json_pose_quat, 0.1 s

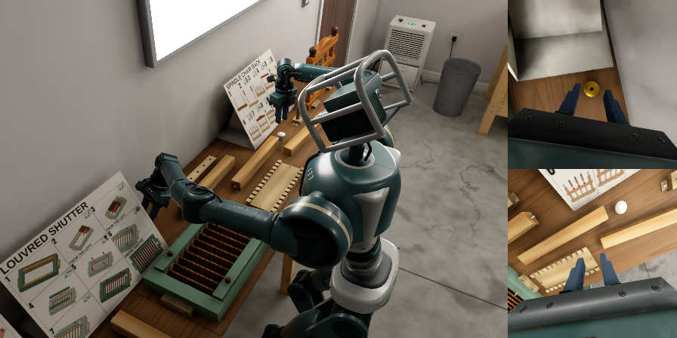R 411 -409 187, 0 0 -100, -26 -97 0, 28. L 637 163 36, 19 45 -87, 92 -39 0, 43. Base. Camera -136 908 1075, 35 -70 -63, -88 -47 3
{"right": {"position": [0.411, -0.409, 0.187], "rotation": [0.000, -0.991, 0.130, -0.002], "gripper": 0.028}, "left": {"position": [0.637, 0.163, 0.036], "rotation": [0.139, -0.806, -0.535, -0.211], "gripper": 0.043}, "base": [0.000, 0.000, 0.000]}

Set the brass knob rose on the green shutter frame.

{"left": {"position": [0.639, 0.169, 0.025]}}
